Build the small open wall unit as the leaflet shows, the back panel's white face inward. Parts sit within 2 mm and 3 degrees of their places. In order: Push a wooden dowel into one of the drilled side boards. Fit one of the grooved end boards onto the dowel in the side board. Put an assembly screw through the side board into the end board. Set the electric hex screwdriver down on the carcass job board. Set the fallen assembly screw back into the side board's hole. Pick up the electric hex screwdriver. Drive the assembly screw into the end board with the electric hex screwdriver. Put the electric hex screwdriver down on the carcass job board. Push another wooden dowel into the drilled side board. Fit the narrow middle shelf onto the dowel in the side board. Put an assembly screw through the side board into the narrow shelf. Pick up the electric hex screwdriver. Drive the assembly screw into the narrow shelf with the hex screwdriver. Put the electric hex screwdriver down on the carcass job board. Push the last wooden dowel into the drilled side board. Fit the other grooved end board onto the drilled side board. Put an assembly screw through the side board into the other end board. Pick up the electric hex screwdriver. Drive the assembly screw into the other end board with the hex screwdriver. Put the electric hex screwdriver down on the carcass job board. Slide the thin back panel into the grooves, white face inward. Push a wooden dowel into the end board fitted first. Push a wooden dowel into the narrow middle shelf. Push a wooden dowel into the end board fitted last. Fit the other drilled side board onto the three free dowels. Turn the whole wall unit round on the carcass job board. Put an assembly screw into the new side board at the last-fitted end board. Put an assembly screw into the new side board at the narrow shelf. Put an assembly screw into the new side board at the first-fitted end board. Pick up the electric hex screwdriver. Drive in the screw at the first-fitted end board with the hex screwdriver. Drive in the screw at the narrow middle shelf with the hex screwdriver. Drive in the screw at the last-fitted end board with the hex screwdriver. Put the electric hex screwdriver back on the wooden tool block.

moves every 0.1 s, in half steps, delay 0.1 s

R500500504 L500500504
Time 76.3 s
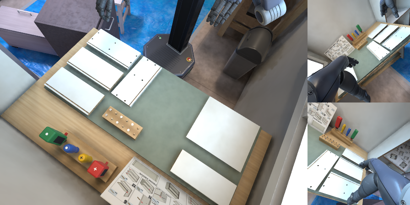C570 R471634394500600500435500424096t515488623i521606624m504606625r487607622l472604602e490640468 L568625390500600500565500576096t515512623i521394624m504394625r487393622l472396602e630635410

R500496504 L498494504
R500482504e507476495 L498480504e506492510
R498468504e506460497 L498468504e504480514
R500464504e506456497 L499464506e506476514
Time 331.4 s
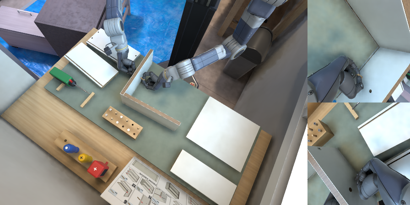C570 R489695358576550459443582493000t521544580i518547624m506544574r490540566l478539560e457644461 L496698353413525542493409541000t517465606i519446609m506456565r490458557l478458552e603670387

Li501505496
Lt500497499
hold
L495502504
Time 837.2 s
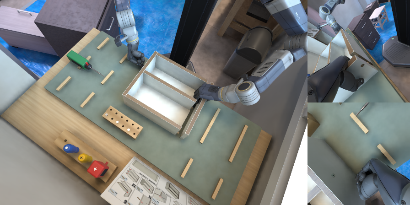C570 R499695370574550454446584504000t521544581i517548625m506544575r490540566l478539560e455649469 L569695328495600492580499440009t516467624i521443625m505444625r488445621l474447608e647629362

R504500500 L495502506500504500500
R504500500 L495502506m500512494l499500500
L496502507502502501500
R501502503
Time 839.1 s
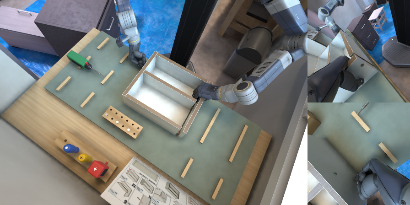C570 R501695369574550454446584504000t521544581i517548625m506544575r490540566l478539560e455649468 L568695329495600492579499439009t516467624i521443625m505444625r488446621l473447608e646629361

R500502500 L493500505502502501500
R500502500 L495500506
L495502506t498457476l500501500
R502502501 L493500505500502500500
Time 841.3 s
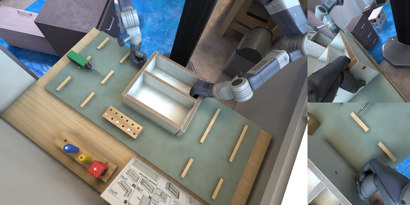C570 R501695369571552453444582507000t521544581i517550625m506544575r490540566l478539560e456650467 L564695332495600491579498438010t517475625i521450623m504451622r488452619l473447608e645629360

R530506495 L485500512
R523506499i500497499 L495500506e500498500
R512508502i501495498 L502500501e504496502
R503506506 L505500498m501506497e505498503
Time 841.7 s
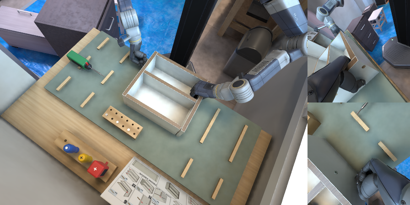C570 R501695369572551454445583506000t521544581i517548625m506544575r490540566l478539560e456650468 L565695331495600493578500437009t518472624i521447624m504448623r487450620l473447608e645629360

R498504508i500498499 L505500498t504451473i498522487m501508495r501504498
R495502506i500497499 Lt504453474i498525486m501510494
hold
Ri500499500
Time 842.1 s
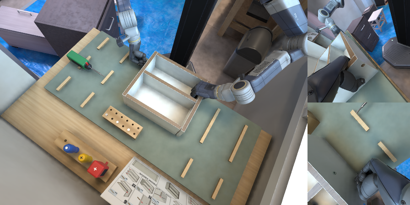C570 R501695370574550454446584505000t521543580i518544623m506544575r490540566l478539560e456650468 L565695331494600493578500437009t518469624i521445625m506446623r487449621l473447608e645629360

R498502504i500502501
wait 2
Ri499502501 L502502501t502463483i498520490m499509495r501505498
Lt500487497i499507498m499503499r500502499
Lt500501500i499499500m500499500r500499500l500499500
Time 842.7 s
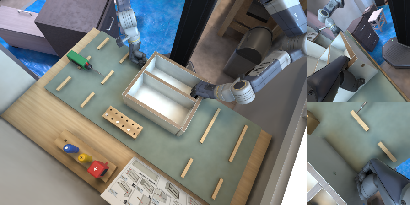C570 R501695370574550454446584505000t521544580i517547624m506544575r490540566l478539560e456650468 L565695331494600493578500437009t518470624i523445625m506446623r488449621l473447608e645629360

Lt500502500i499498500m501498500r500498500l500498500
Lt500502499i500497500m501497500r500497500l500496500
Lt500503499i500496500m501496500r500496500l500495500
Lt499508500i500487500m500486501r499481501l499485501
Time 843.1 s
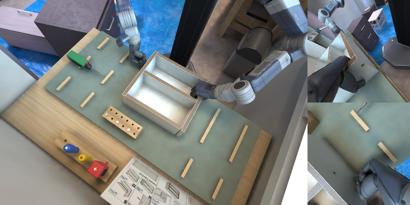C570 R501695370574550454446584505000t521544580i517546624m506544575r490540566l478539560e456650468 L566695331494600493578500437017t518473624i521440625m507442624r487445621l473444608e645629360

Lt498506500i500487499m498485501r500484501l499488501
Lt498503500i500492500m498491501l500489501
Lt498500500l500493500
Lm499500501
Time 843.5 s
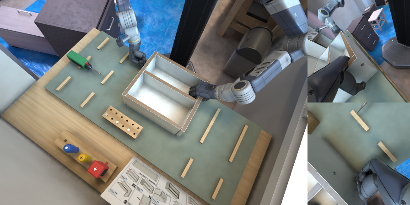C570 R501695370574550454446584505000t521544580i517546624m506544575r490540566l478539560e456650468 L566695331494600493578500437035t516478624i521428625m505429625r487429622l473430609e645629360

Lt499499500
hold
hold
R495502506 L498490504
R489502508 L498474504
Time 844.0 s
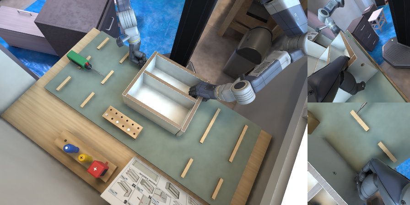C570 R501695370574550454446584505000t521544580i517546624m506544575r490540566l478539560e456649469 L566694331494600493578500437034t515478624i521429625m504429626r487429622l473426609e645628360

R489502508 L499454502
R489502508 L499438502
L498428504e514466494
L498424504e513462493
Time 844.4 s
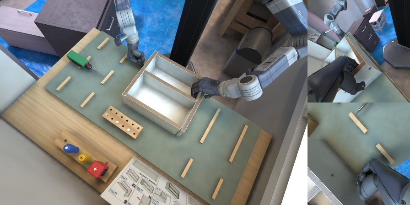C570 R499695371574550454446584505000t521544580i517546624m506544575r490540566l478539560e456649470 L566681331494600493578500437034t515478624i521429625m504429626r487429622l473426609e648623359

R498502504 L501432498e512466495
L504444493
L509460482
L518474471
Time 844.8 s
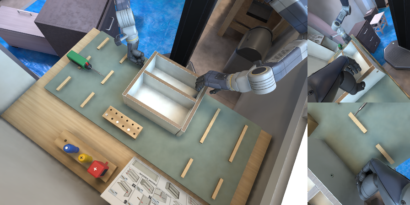C570 R499695371574550454446584505000t521544580i517546624m506544575r490540566l478539560e456649470 L567668328494600493578500437034t515478624i521429625m504429626r487429622l472426609e649616357

L520486470
L516492474
L507496488
hold
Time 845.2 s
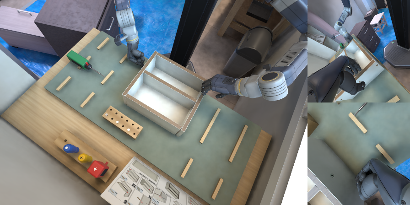C570 R499695371574550454446584505000t521544580i517546624m506544575r490540566l478539560e456649470 L571665323494600493578501437034t515478624i521429625m504429626r487429622l472426609e649615356

hold
hold
L501502503
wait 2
L498502504
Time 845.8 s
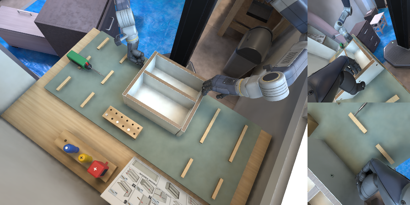C570 R499695371574550454446584505000t521544580i517546624m506544575r490540566l478539560e456649470 L571666323494600493578500437034t515478624i521429625m504429626r487429622l472426609e649615356

hold
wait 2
Lt515493501i500489501m500495501r500499500
Lt539475493i502463496m499474503r500488502l499496500
Lt550456478i504444484m500450498r498466500l496487499
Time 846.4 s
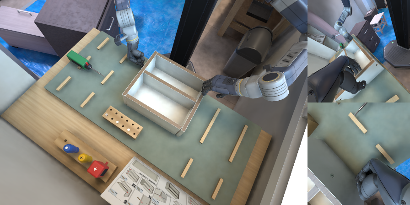C570 R499695371574550454446584505000t521544580i517546624m506544575r490540566l478539560e456649470 L571666323494600493578500437038t533470624i522413626m504420628r487425623l472425609e649615356

Lt535442462i504448475m500439485r496440484l490467489
Lt502441456i503469480m501453480r496447479l490462482
Lt489462470r498470483l493469480
Lt492487490i501494494m500489491r499490492l498490493
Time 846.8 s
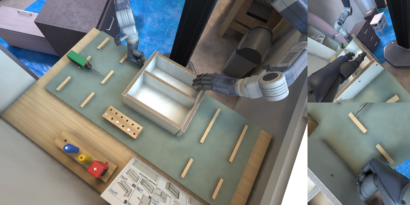C570 R499695371574550454446584505000t521544580i517546624m506544575r490540566l478539560e456649470 L571666323494600493578500437027t564401576i526361602m504356611r483363605l461384593e649615356

Lt500503503i497507507m500501500r500496496l500497497
Lt497515511i491536524m499542517r501519511l501508506
Lt486527513i491569527m500589502r504572512l505539514
Lt474538507i496578514m502591464r506595478l513571495
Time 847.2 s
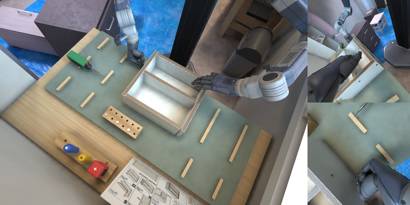C570 R499695371574550454446584505000t521544580i517546624m506544575r490540566l478539560e456649470 L571666323494600493578500437000t556413587i518397625m503402625r484391618l463396600e649615356

Lt467539495i499551501m503554454r506570451l514565468
Lt477527492i501526496r503526455l504535459
Lt487515496m500503492l505508474
Lt494507498i500506498m500501494r500500494l503501493
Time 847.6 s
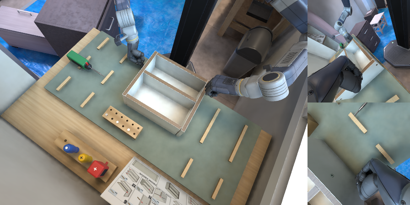C570 R499695371574550454446584505000t521544580i517546624m506544575r490540566l478539560e456649470 L571666323494600493578500437000t524453582i517448626m506457579r490460568l476461564e649615356

R497502501 L499502502503498499500t497503499i500502499m500500495l501500496
R486502484e491496470 L496504495506490497500i500502499
R473500461497498501500e487492452 L491506486509480496500t499501498i500501500
R458500437496496503500e483490434 L491506479514472494500i500501500
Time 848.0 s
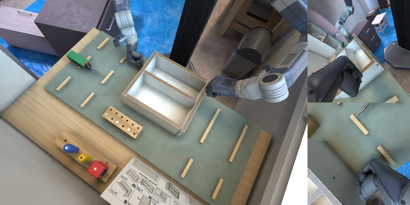C570 R496695367574550454446584504000t521544580i517546624m506544575r490540566l478539560e454648466 L571666321496600497583501444000t521456581i517452624m506457575r490460566l477461560e648615355

R447500420495496504500e481484420 L490508477517468493500
R442498413494496503500e482478414 L489508474517468493500
R442498413494498503500e487474414 L488508476515468492500
R448498418494498503500e494474418 L489508478515468492500
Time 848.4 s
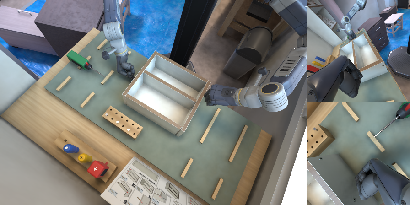C570 R484695347574550455443582499000t521544580i517546624m506544575r490540566l478539560e450643450 L569668316501599510594503466000t521456580i517452624m506457574r490460566l477461560e644615352

R458496430494498503500e498476427 L492508477515468492500
R477498454 L492508477517468493500
R496500478 L492508477517466493500e489496490
R502500492 L491508479515466492500
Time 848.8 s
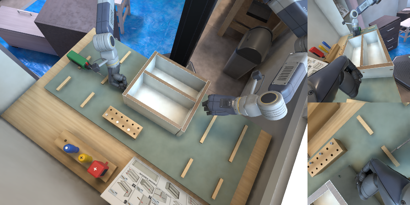C570 R480694336574550455443582496000t521544580i517546624m506544575r490540566l478539560e450640440 L567670310502597525600501491000t521456580i517452624m506457574r490460566l477461560e641614349

R500502500 L492508477516468491500
R501502503 L490508477515468492500
L492508477515468492500
L492508477517468493500
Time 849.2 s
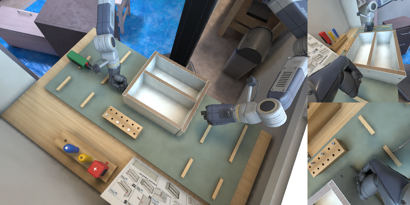C570 R480694335574550454442582496000t521544580i517546624m506544575r490540566l478539560e451640439 L565671305500593536599495513000t521456580i517452624m506457574r490460566l477461560e639613347

L492508477517468493500
L492508477515468492500e487496491
L493508478515468492500e487494491
Ri500502501 L493508478515468492500
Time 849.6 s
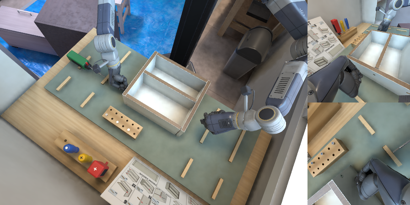C570 R480694335574550454442582497000t521544580i517546624m506544575r490540566l478539560e451640439 L564673300495588547592486536000t521456580i517452624m506457574r490460566l477461560e636613345

L492510477515466492500
Ri500501500 L493510478516466491500
L492510480518468491500
L494510481517468493500
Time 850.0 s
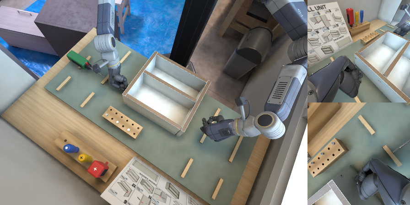C570 R480694335574550454442582497000t521544580i517548624m506544575r490540566l478539560e451640439 L562675294485580558577473557000t521456580i517452624m506457574r490460566l477461560e631613342

L494512486515468492500
L495514493515468492500e495498497
L494516499515468492500
L493518501515466492500
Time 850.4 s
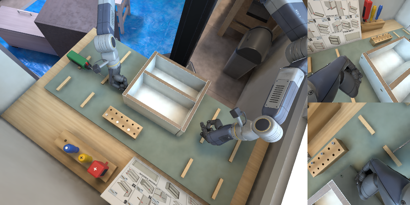C570 R480694335574550454442582497000t521544580i517548624m506544575r490540566l478539560e451640439 L560677291474574563560461570000t521456580i517452624m506457574r490460566l477461560e629612341

L494520503517466493500
L495520502517468493500
L495520502516468491500
L495518502516468491500
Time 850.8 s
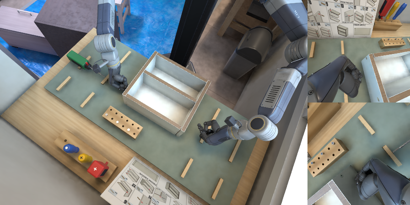C570 R480694335574550454442582497000t521544580i517548624m506544575r490540566l478539560e451640439 L559682291462567564538448577000t521456580i517452624m506457574r490460566l477461560e629613342

L495518502515468492500e496500498
L495518502515468492500e496498498
L494518503517468493500e495502497
L494518503517468493500
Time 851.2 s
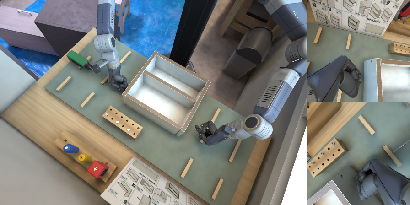C570 R480694335574550454442582497000t521544580i517548624m506544575r490540566l478539560e451640439 L557686290450561562515436575000t521456580i517452624m506457574r490460566l477461560e629612341

L495518502516468491500
L495518502516468491500
L494518503517466493500
L495520504517466493500
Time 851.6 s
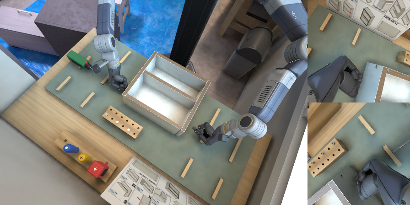C570 R480694335574550454442582497000t521544580i517548624m506544575r490540566l478539560e451640439 L555690290438556555493426567000t521456580i517452624m506457574r490460566l477461560e627612340

L495520504515468492500
L494518503515468492500
L490514506515472492500e487500495
L485510512510482494500e490500497
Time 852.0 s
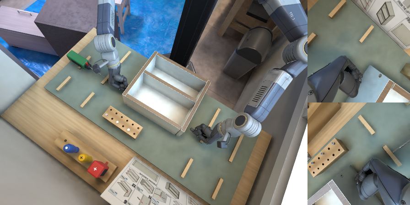C570 R480694335574550454442582497000t521544580i517548624m506544575r490540566l478539560e451640439 L554694290429553546474419553000t521456580i517452624m506457574r490460566l477461560e625612340

L477504517504492497500e493500496
R501502503 L476502519
R502500501 L480498517
R504500500 L484500514500500500500
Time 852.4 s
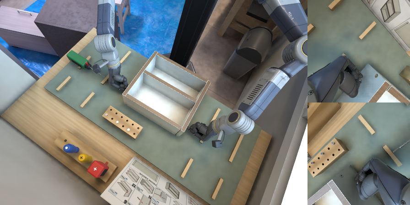C570 R480694335573550454442582497000t521544580i517548624m506544575r490540566l478539560e451640439 L549694292428553545472419551000t521456580i517452624m506457574r490460566l477461560e624611339

R510500498i499503501 L484500514
R514502496 L479500518
R518502496498498499500 L473502522
R522504493 L469504524
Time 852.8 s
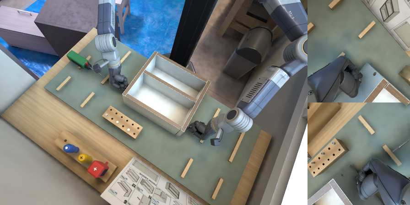C570 R480693335573551454441581497000t521544580i517551625m506544575r490540566l478539560e451640439 L548694293428554543470419551000t521456580i517450625m506457574r490460566l477461560e624611339

R525506491 L465504529
R531506489 L460506533
R535506489 L455506535i501504499
R539508487i500499500 L455508535i501505498
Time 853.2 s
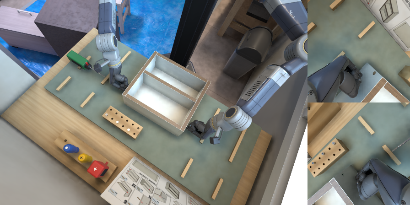C570 R481693335572552453441580498000t521544580i516552626m506544575r490540566l478539560e451640439 L548693293428555541469420552000t521456580i516448626m506457574r490460566l477461560e624610338

R540510485i500497499 Li501507498
Ri501496499 L461510531i501507498
Ri502491497 L465512527i501507498
R531510489 L477512517i502509497
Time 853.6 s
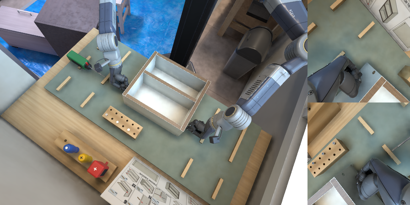C570 R481693335571552453440580498000t521544580i517552626m506544575r490540566l478539560e451640438 L548693293428556542469420552000t521456580i516448626m506457574r490460566l477461560e624610338

R522508493 L488510510i502510497
R513506498i501492497 L499508502i502510497e498514504
R502504501 L510504494i501509497e499508502
R491504509i501492497 L522500489
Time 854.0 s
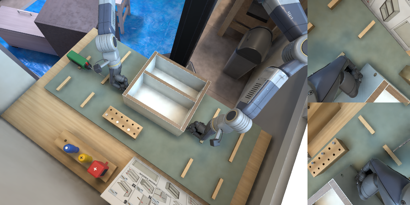C570 R481694335573551454442581497000t521544580i517549625m506544575r490540566l478539560e451640439 L549694292428553544471419551000t521456580i518454624m506457574r490460566l477461560e624611339

R484502514i501492497 L528498490
R481500515i500499500e494492499 L518498496i500498501
R485502510i499504502 Li499497501
R490502506 Li499497501
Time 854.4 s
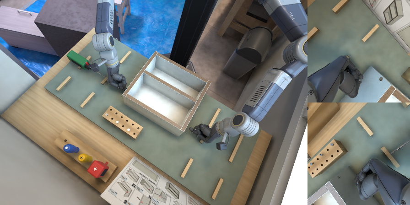C570 R478694337574550454442581496000t521544580i518545623m506544575r490540566l478539560e450640441 L553694290428553545472418551000t521456580i518455624m506457574r490460566l477461560e625612339

Ri500502501 Li500498501
L499500502
Ri500502501 Li500498501
hold
